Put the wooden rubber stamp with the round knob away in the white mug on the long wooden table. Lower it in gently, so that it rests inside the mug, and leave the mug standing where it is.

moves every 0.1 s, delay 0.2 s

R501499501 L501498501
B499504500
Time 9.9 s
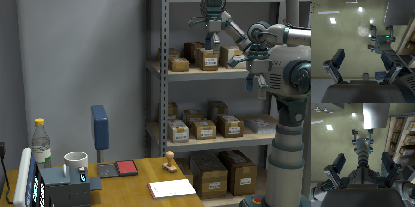C516 R561572688500600500483500598096e570534766 L586595598499600500482500598096e660549568

B498514500
R502498500 B496527500
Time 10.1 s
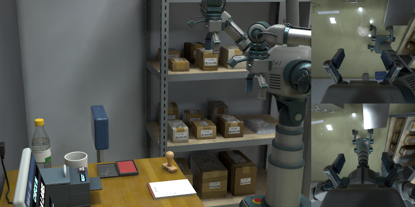C516 R561572688500600500483500598096e570534766 L586595598499600500482500598096e660549568

B494539500
B493550500
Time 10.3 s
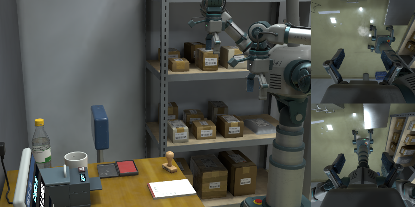C516 R562572687501600499483501598096e571534764 L587594596499600499482501598096e661550566

B492558499
B491561499
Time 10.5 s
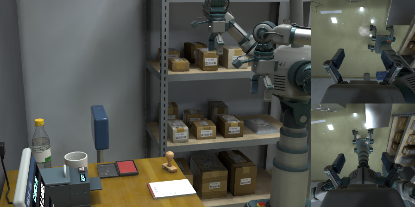C516 R564572681501600499483501598096e573534756 L589594591499600499482501598096e664550558

B490560500
B491557500
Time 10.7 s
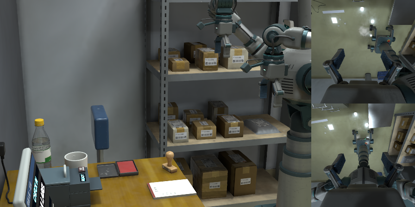C516 R569572664500600500483500598096e577533743 L595595573499600500482500598096e668551545

B492551500
B493543500
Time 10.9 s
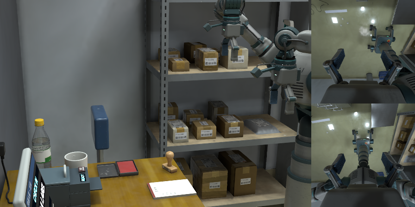C516 R574572649500600501483499598096e582533730 L599596559499600501482499598096e673550533

B495532500
B497520500
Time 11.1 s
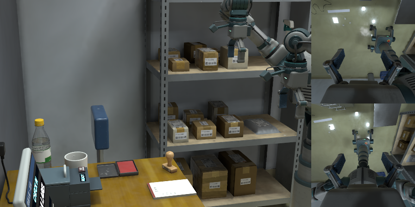C516 R578572639500600501483499598096e586534720 L603596549499600501482499598096e676549522

B500507501
B508501504
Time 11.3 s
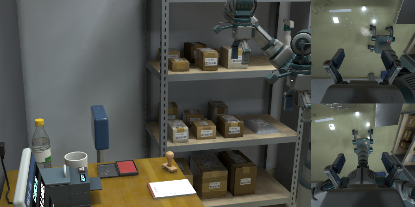C516 R580572633500600501483499598096e588534714 L605596543499600501482499598096e678548516

L499497506 B519500510
B530501516
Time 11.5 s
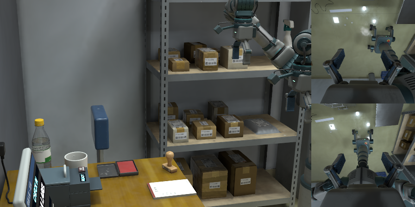C516 R580572633500600501482499598096e589534714 L605595542499600501482499598096e678548514

B540503521
R500500493 B550504526
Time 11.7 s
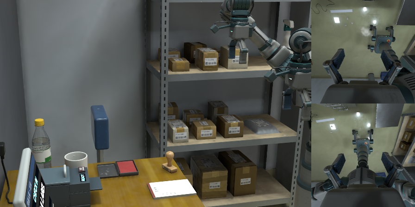C516 R575571633500600499481501598096e584534712 L602594543499600499480500598096e676547514

B557504530
B562503532
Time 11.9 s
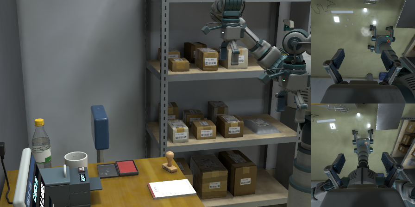C516 R566572627500600500477500597096e574534706 L596595538499600500477500597096e673549512

B565503534
B566503535
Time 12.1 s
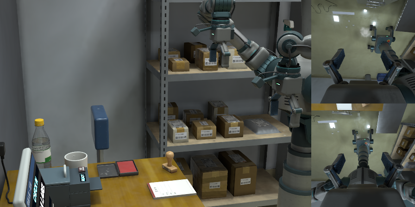C516 R555572617500600500473500596096e560534697 L589595530499600500472499596096e667550508

B565503534
B561502532
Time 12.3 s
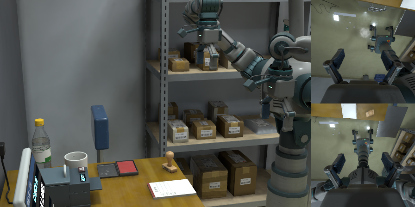C516 R542572608500600500468500595096e544534688 L581595522499600500467499594096e661550505

B555502529
B547502525
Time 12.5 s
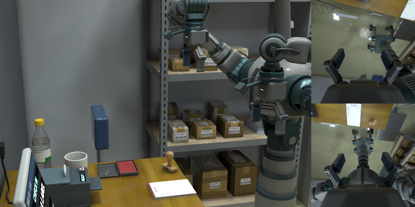C516 R531572598500600500463500593096e528534679 L574595515499600500462500593096e654550501

B538502520
B527501514
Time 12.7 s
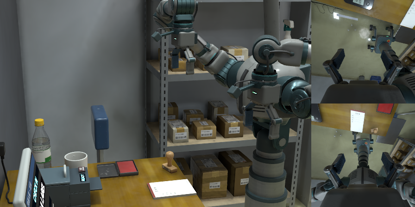C516 R521572590501600500459500591096e515534669 L568595508499600500458500591096e649550498

B516501508
hold
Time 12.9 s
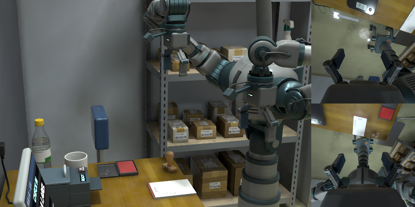C516 R516572583501600501457500590096e506534662 L565595503499600500456499590096e646550495

hold
hold
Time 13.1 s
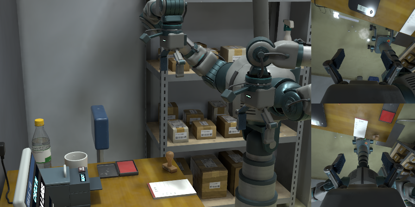C516 R514572581501600501456500590096e502534659 L564595502499600500455499589096e644550494

hold
hold
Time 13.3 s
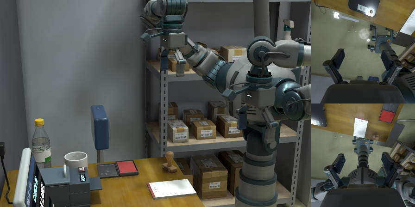C516 R515572582500600500456500590096e501534659 L564595502499600500455500589096e644549494

hold
hold
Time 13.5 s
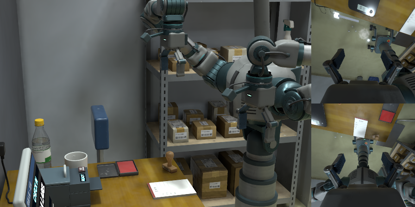C516 R514572582500600500456500590096e501534659 L564595502499600500455500589096e644549494

hold
hold
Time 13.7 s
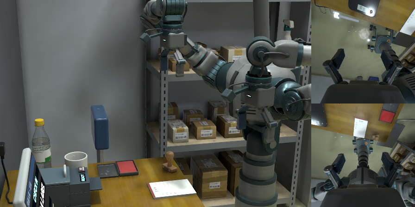C516 R514572582500600500456500590096e501534659 L564595502499600500455500589096e643549494

hold
R501507505
R501517509500499500500
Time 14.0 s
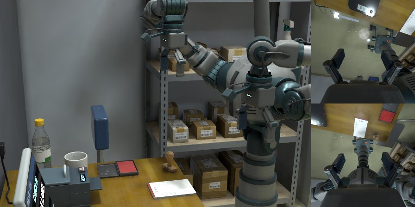C516 R514572582500600500456500590096e502534659 L564595502499600500455500589096e644549494

R500528513500498500500
R501537516500498500500e487514513
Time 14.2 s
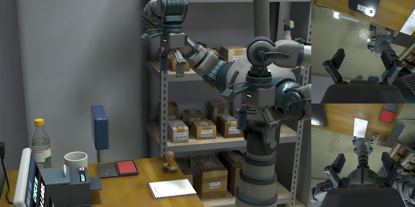C516 R515573582500600500456500590096e501534660 L564595502499600500455500589096e644549494

R501542518499498500500e487515515
R501544519500498500500e487517515
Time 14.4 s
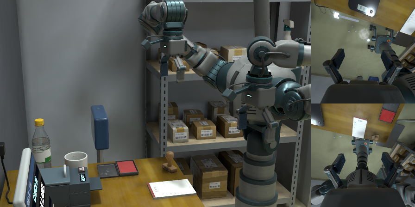C516 R515579585500600501454500589096e499537662 L564595502499600500455500589096e644549494

R501545520500498500500e487519513
R501545520500498500500e487520512
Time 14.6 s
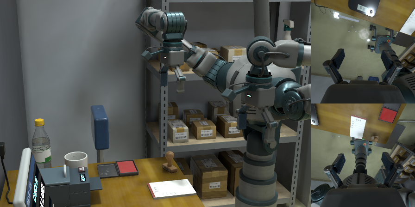C516 R515589588500600500453500588096e496540666 L564595502499600500455499589096e644549494

R501544519500498499500e488519511
R502545519500498499474e488520510
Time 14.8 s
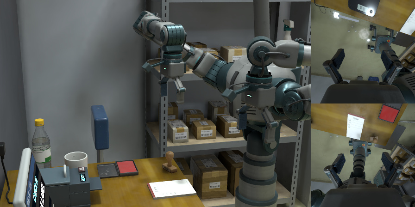C516 R515599592500600500452500588096e493544669 L564595502499600500455500589096e644550494

R502545520500497500500e489521509
R501545520e489522509
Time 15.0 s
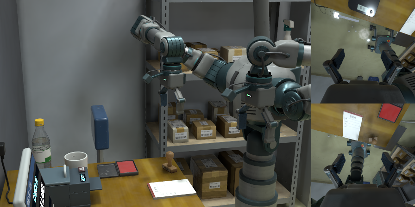C516 R515609596500600500451500587096e491548672 L564595502499600500455500589096e644549494

R501544521500498500500e489524510
R501543522499498500500e492522510
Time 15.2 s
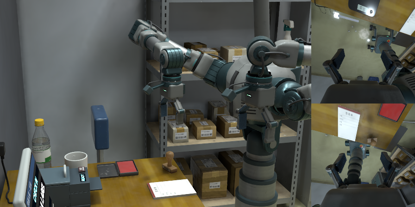C516 R515620600500600500449500586085e488552674 L564595502499600500455500589096e644549494

R501540522499498500500
R501534520500498500500
